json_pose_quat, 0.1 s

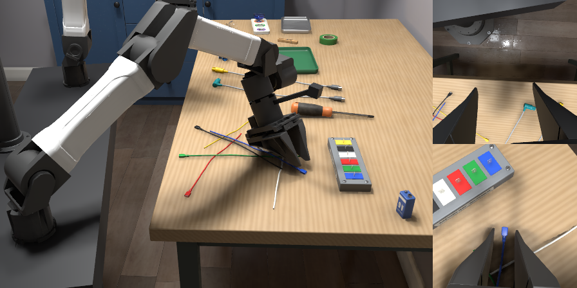R 555 -125 832, 30 -40 -86, -79 -62 2, 28. L 285 286 992, -11 2 -99, 5 100 1, 75. Camera 283 -933 1369, 10 85 -51, 99 -13 -2
{"right": {"position": [0.555, -0.125, 0.832], "rotation": [0.121, 0.869, -0.421, 0.230], "gripper": 0.028}, "left": {"position": [0.285, 0.286, 0.992], "rotation": [0.054, -0.025, -0.998, -0.006], "gripper": 0.075}}

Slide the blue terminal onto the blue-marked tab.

{"right": {"position": [0.555, -0.125, 0.823], "rotation": [0.124, 0.867, -0.425, 0.228], "gripper": 0.024}}
